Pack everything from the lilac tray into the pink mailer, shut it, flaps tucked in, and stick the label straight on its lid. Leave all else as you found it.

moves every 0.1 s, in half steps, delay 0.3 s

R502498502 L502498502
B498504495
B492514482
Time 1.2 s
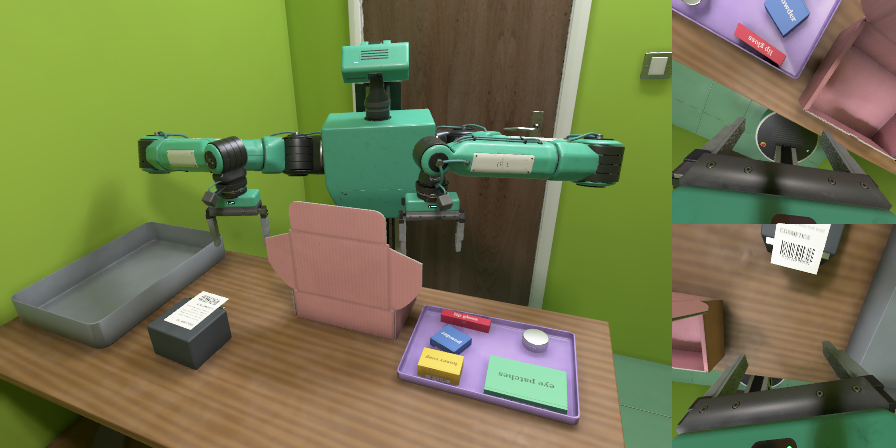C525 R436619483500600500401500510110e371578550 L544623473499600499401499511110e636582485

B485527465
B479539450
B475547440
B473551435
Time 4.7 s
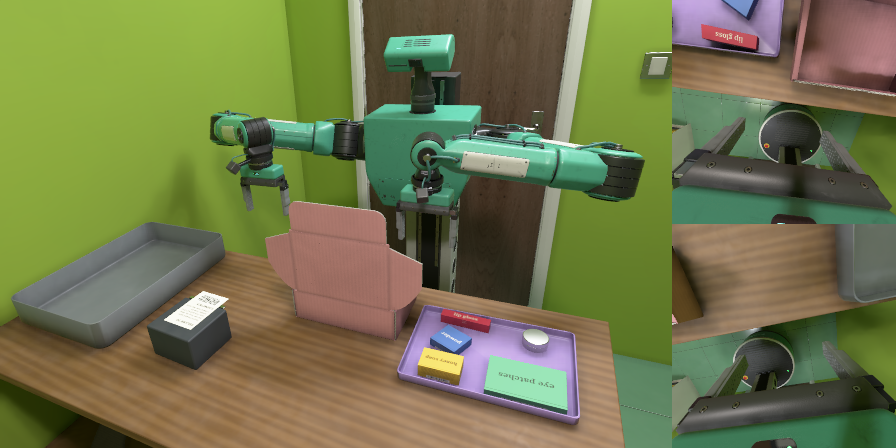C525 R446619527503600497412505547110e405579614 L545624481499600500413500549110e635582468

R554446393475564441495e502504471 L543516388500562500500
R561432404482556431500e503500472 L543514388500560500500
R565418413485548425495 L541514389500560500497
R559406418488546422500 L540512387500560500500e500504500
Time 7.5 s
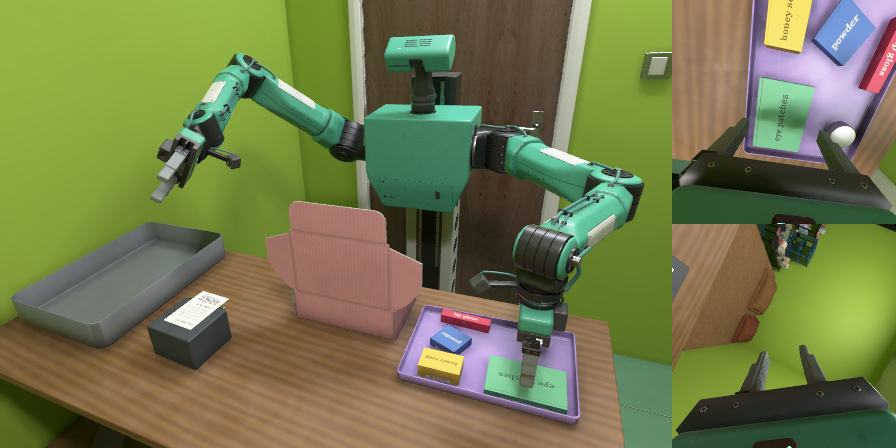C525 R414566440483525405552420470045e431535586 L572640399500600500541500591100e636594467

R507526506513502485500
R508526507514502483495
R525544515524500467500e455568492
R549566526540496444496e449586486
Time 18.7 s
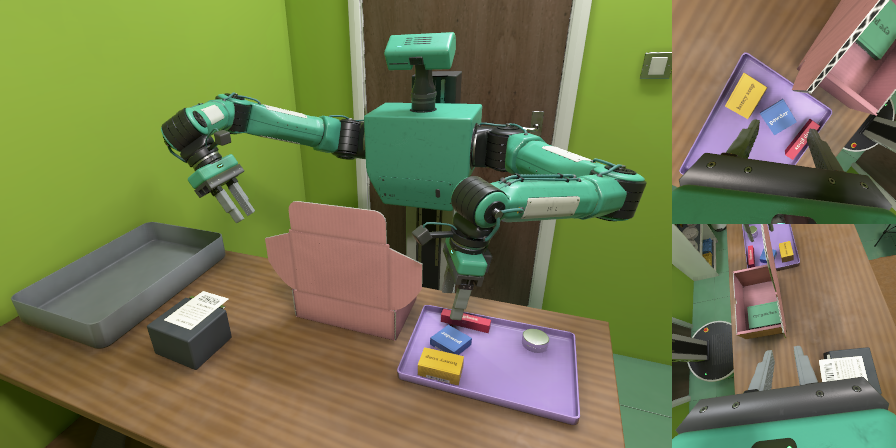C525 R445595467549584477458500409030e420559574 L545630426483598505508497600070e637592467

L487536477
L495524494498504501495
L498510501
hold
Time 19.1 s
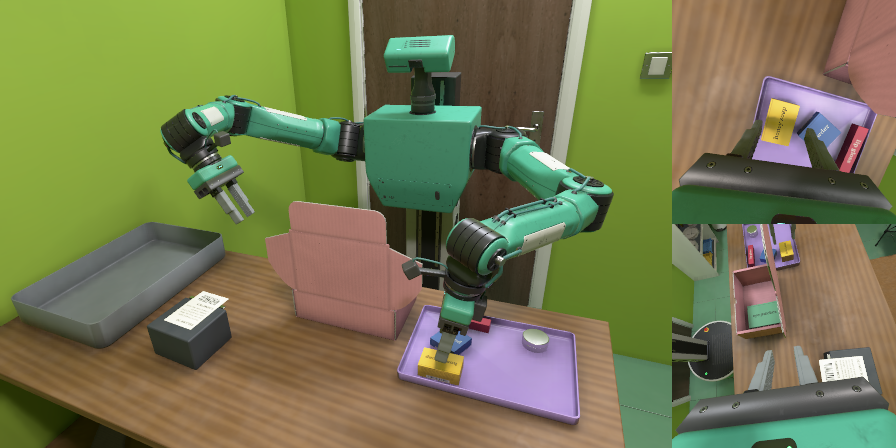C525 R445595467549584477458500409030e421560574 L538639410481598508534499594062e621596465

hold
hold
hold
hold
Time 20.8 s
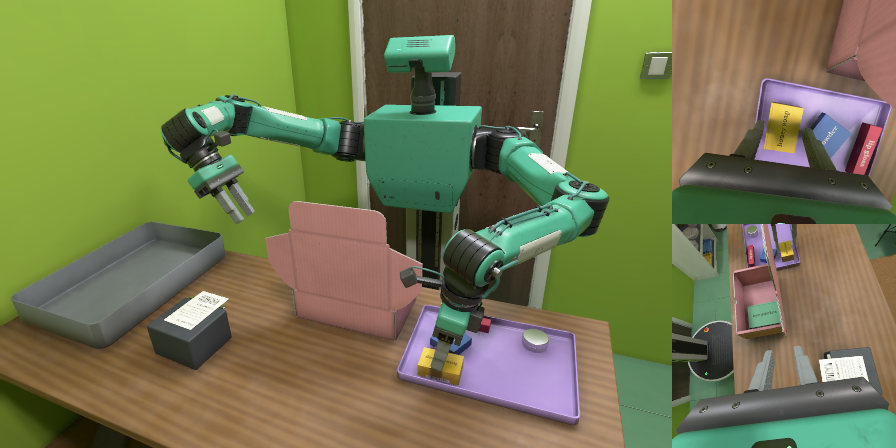C525 R445595467549584477458500409030e421560574 L537643410481598508540500592057e619599465

L501504502
hold
hold
L501498502500500500496
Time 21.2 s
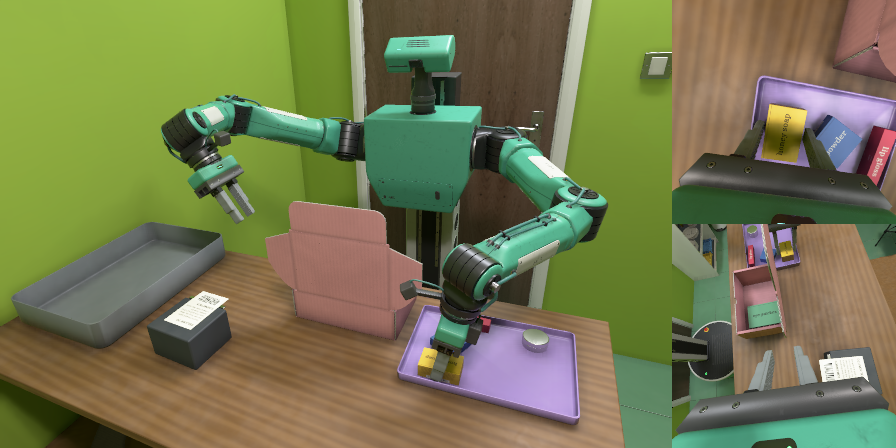C525 R445595467549584477458500409030e421560574 L537649410481598508541500591057e619602465

hold
L502498504500500500496
hold
L503496501500500500496
hold
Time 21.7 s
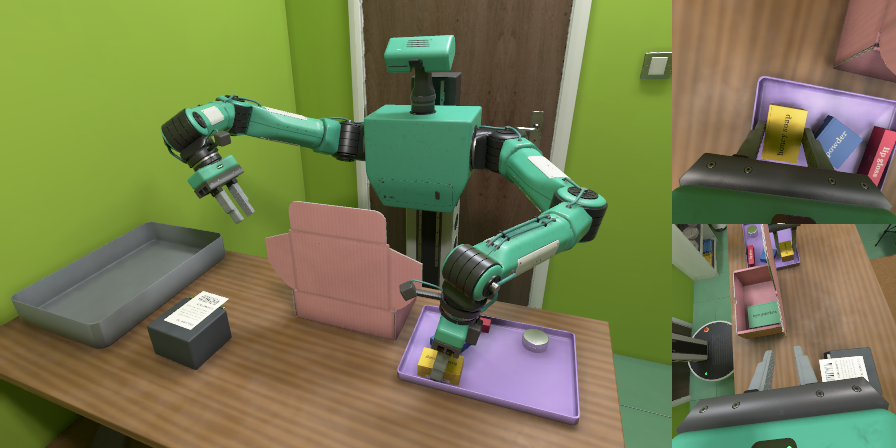C525 R445595467549584477458500409030e421560574 L537649410481598508541500591053e619602465

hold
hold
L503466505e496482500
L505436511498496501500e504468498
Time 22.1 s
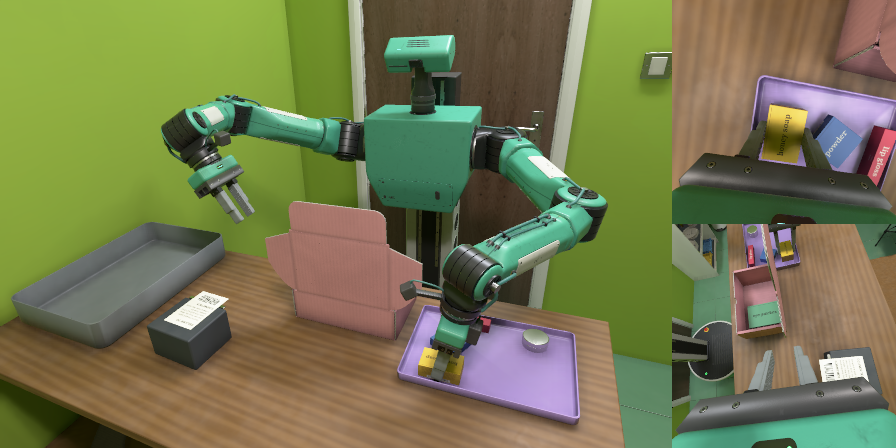C525 R445595467549584477458500409030e421560574 L537649410481598509541500591050e619602465

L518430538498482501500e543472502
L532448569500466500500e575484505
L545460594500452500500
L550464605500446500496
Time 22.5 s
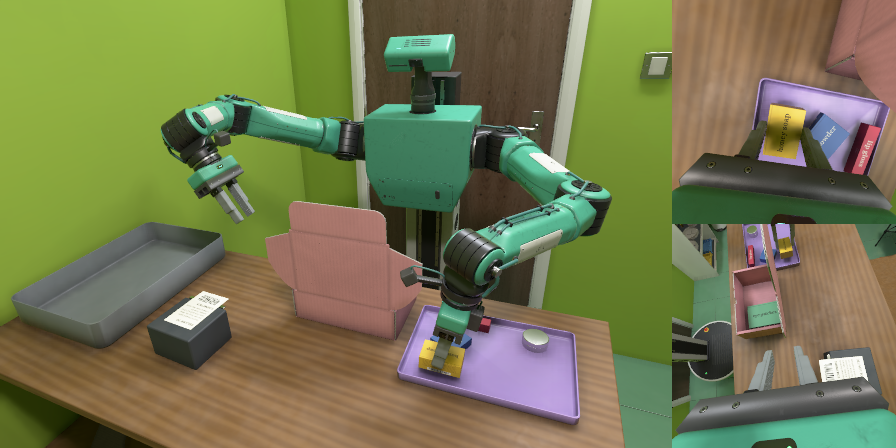C525 R445595467549584477458500409030e420560574 L537641411481598507538501592050e620598465

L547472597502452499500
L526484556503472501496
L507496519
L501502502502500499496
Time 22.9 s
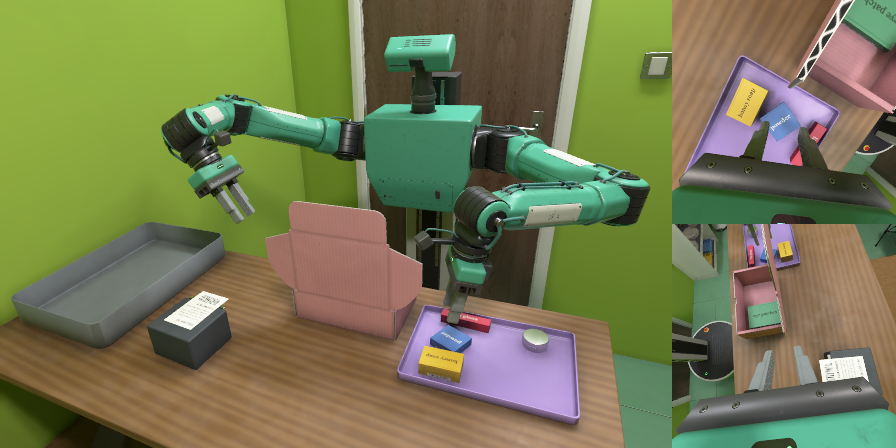C525 R445595467549584477458500409030e420560574 L546633428479598500509502600043e640595468

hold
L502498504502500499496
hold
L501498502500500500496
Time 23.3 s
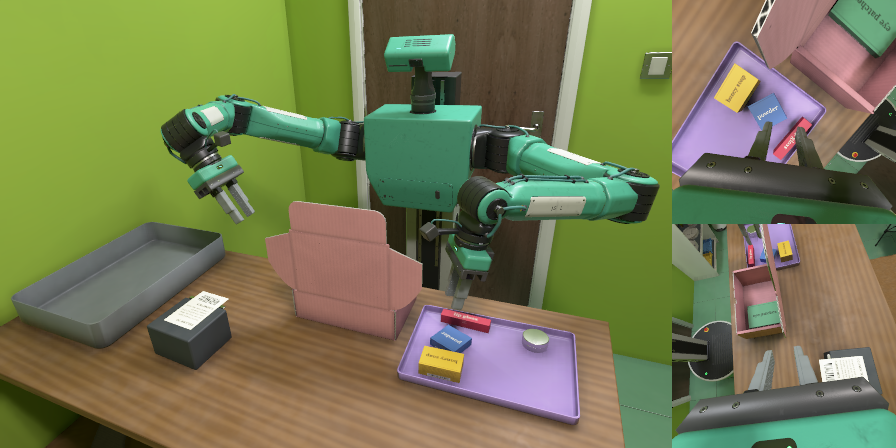C525 R445595467549584477458500409030e421560574 L549632435479598499497501600035e645595469

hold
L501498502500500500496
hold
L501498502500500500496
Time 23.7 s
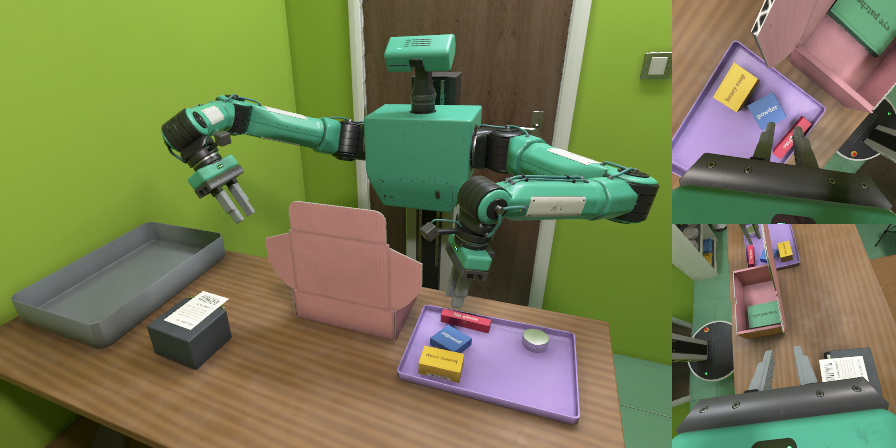C525 R445595467549584477458500409030e420560574 L549632435479598499497500600027e645595469

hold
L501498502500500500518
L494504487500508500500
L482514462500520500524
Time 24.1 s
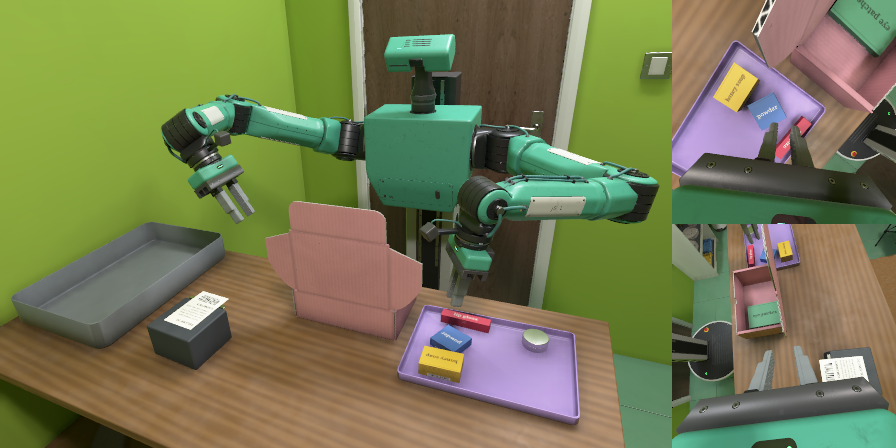C525 R445595467549584477458500409030e420560574 L549632435479598499497500600019e645595469

L470526435500532500500
L463534414501542502507
L463534416501542502500
L470528430498536501500
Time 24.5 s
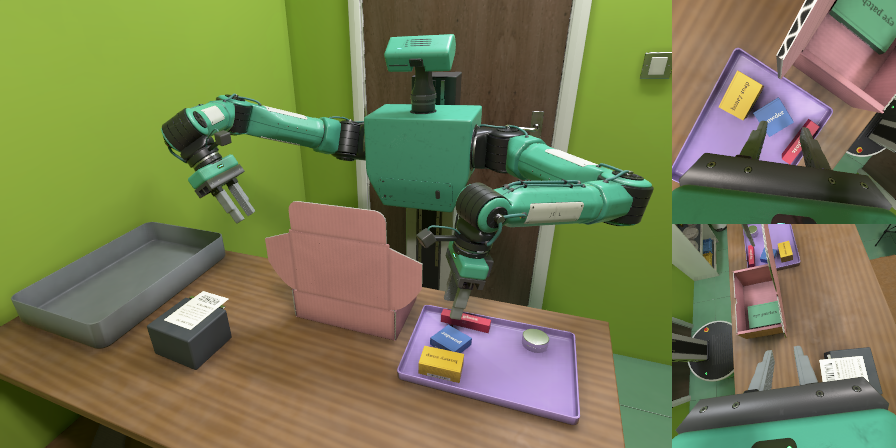C525 R445595467549584477458500409030e420560574 L546634430480598502507500600048e642596468

L479518450498526501500
L488508470498514501500e455496499
L496502486498506501500
L501498497497502499503
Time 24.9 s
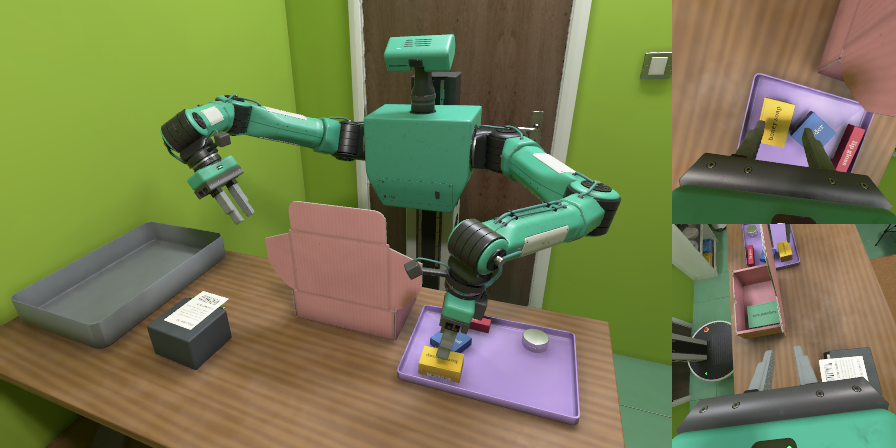C525 R445595467549584477458500409030e420560574 L539641413480598508534499594055e625599465

hold
hold
hold
L501498502
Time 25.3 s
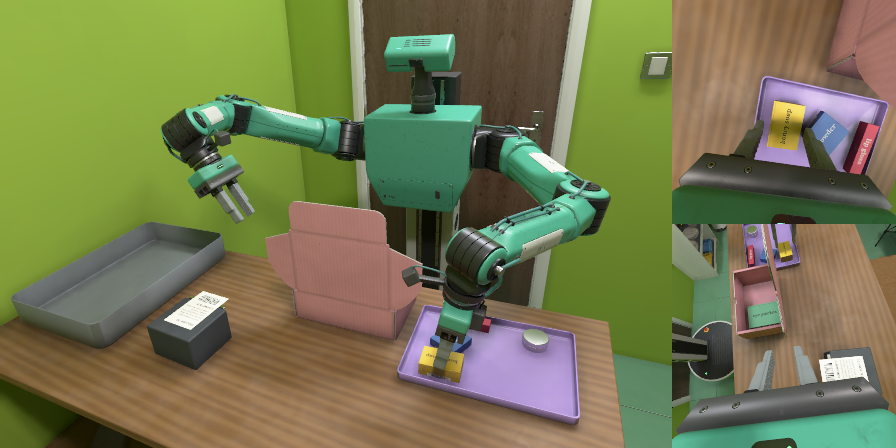C525 R445595467549584477458500409030e420560574 L538642410481598508538500592058e619598465

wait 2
L496498506
L493500508
L491502509
L491504509501500502500
L494512507
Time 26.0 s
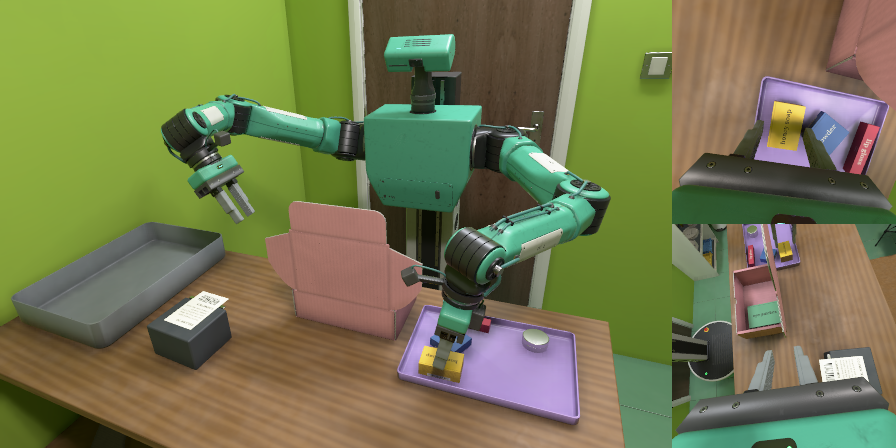C525 R445595467549584477458500409030e420560574 L537642410481598508538500592058e619598465

L500522504
L502528504
L501528502
L503518501
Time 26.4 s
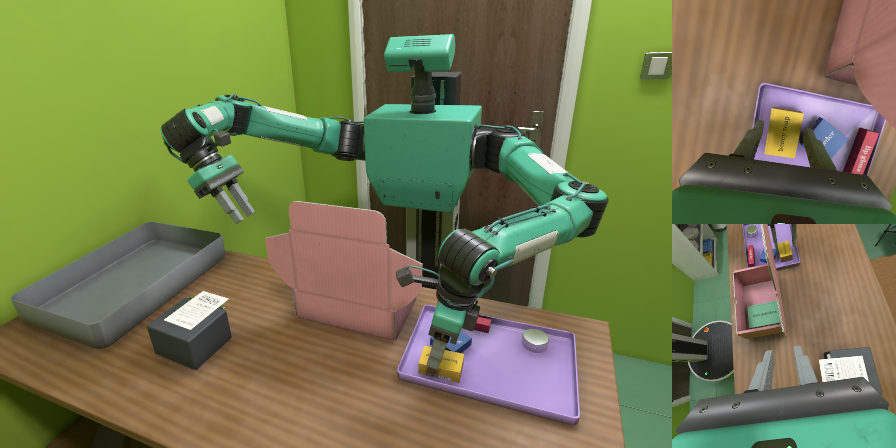C525 R445595467549584477458500409030e420560574 L535643411481598508538500592058e618599465

hold
hold
hold
L501498502500500500496
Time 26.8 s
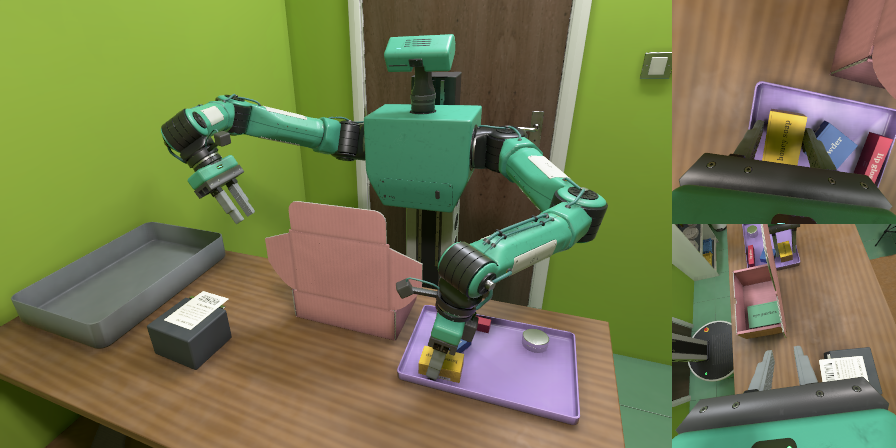C525 R445595467549584477458500409030e420560574 L535649411480598509538500592058e619602465

hold
L501498502498500501496
hold
L501498502500500500496
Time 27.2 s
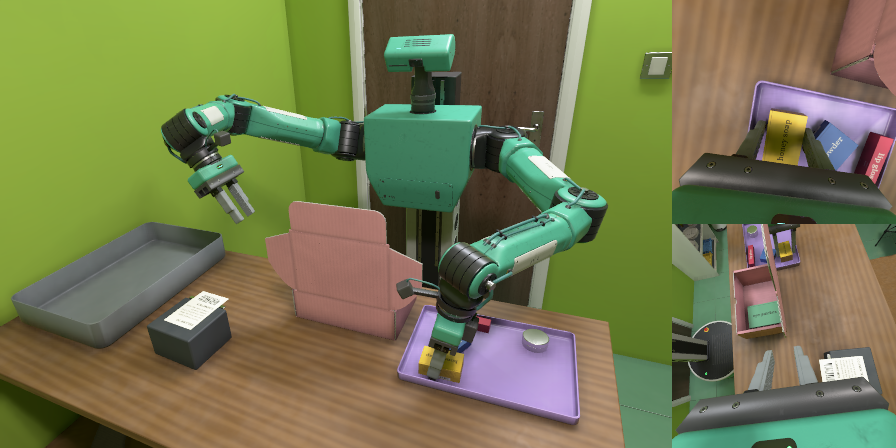C525 R445595467549584477458500409030e420560574 L535649411480598509538500592054e619602465

hold
L501498502500500500496
hold
hold
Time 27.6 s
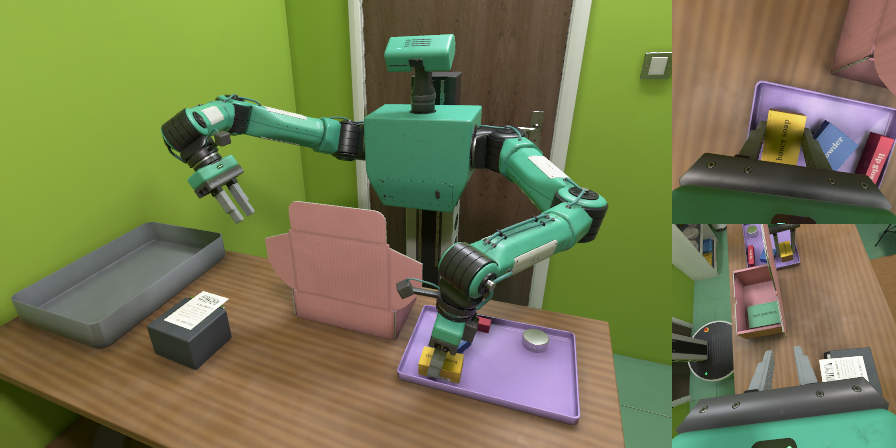C525 R445595467549584477458500409030e420560574 L535649411480598508538500592050e619602465

hold
L502468504
L505440511500498500500
L517430532500484500500e530468499
L530444556500468500500
L541454576500454500500
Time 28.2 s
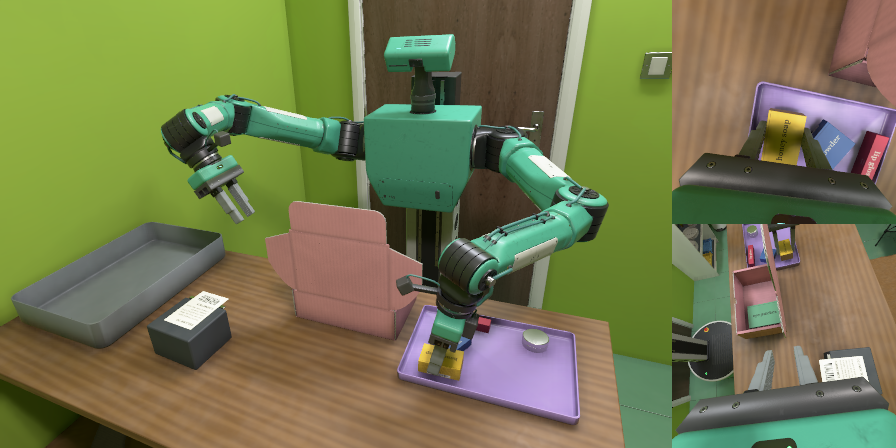C525 R445595467549584477458500409030e420560574 L535645411480598508538500592050e619602465

L547460588500448500500
L547466593502446499500
L542468591502444499500e567486517
L524472581502444499500e543482513
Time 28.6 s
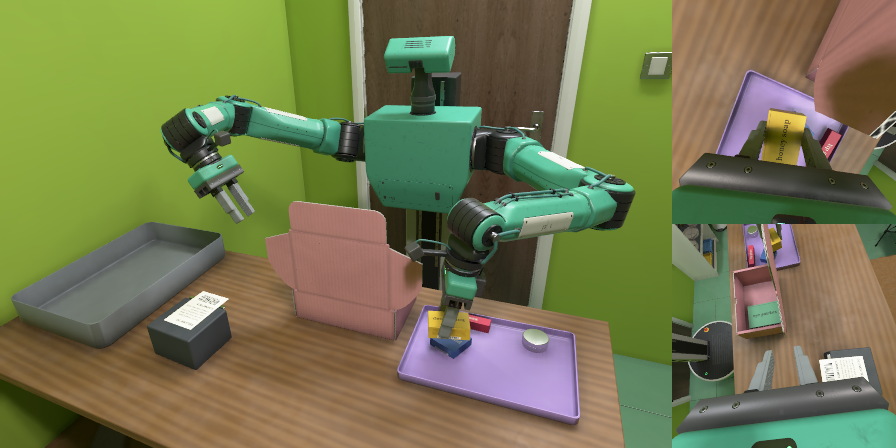C525 R445595467549584477458500409030e421560574 L542634424479598502513501599050e632597466

L503476569500446500500
L473484552500446500500
L448488535502444499500
L421494521501444497500
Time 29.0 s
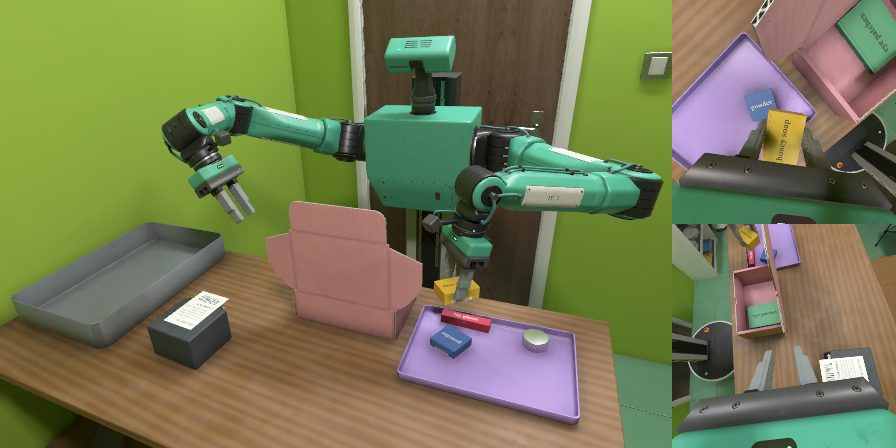C525 R445595467549584477458500409030e421560574 L549628442480598494473500596050e647594470

L404496511499446498500
L392500505498446501500
L393500503498446501500e381486491
L409500504498454501500e395486497
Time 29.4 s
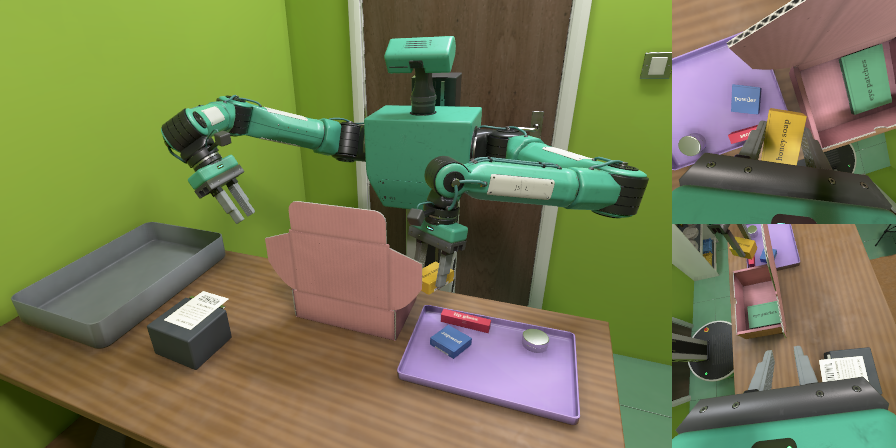C525 R445595467549584477458500409030e421560574 L539627448484598488441500581050e638591467

L429498504498464501500e418492503
L457500502498476501500e444500504
L478496499498486501500e469496503
L494496501
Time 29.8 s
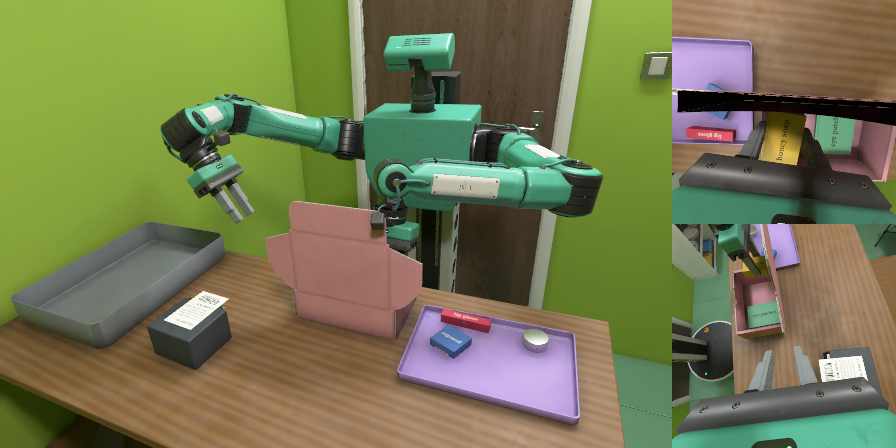C525 R445595467549584477458500409030e420559574 L515627449490598482414500550050e614588465

hold
hold
hold
hold
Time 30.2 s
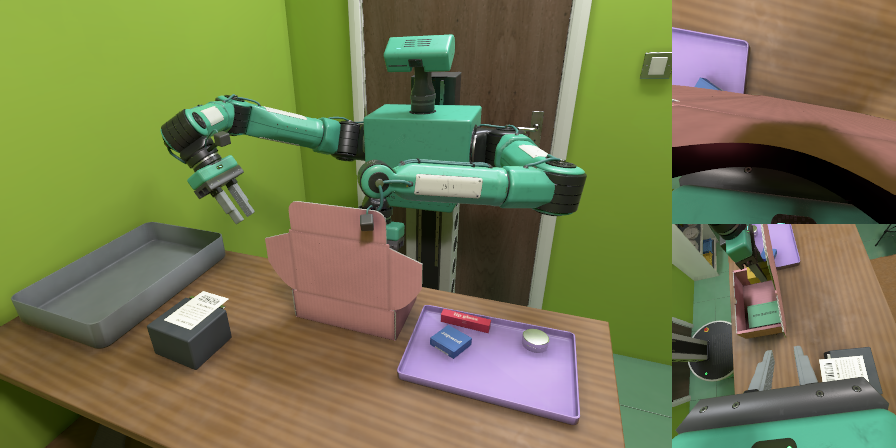C525 R445595467549584477458500409030e420560574 L510627448492598481409500542050e606587466

hold
L503498501
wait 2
L504534505
L506570508501498502500
L506592508
L504588505500500500500
L503566503e496532500
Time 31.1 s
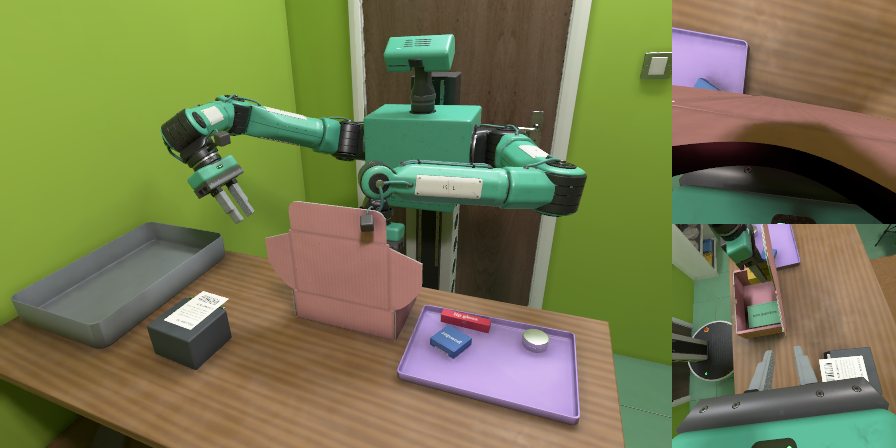C525 R445595468549584477458500409030e420560574 L510630449491598481410500543050e607588466

L503536501500500500511e500512500
Re503508492 L503512501e498506501
hold
hold
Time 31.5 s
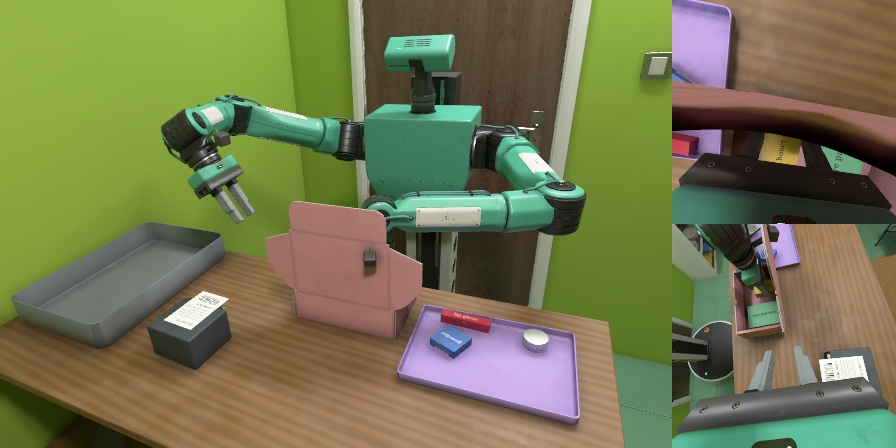C525 R445595467549584477458500409030e420560574 L511648450492598481409500542050e608598465

hold
hold
L501466502
L503432501
